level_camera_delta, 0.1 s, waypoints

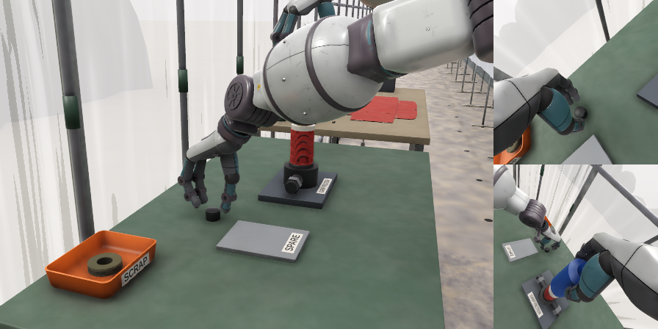R 134 85 1070, 1 100 0, -98 1 -20, 63, tips 22 15 153, 30 98 154, 6 99 155. L -70 368 898, 1 100 0, 83 -1 -55, 45, tips 21 -26 153, 34 -91 155, 9 -91 154. Base. Camera 1171, 0 31 95, 100 -1 0

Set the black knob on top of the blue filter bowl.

R501547501500500500486t501530495i500481497m501489498 L499520500499500501497t500498501i500504500m500503500 B500500500
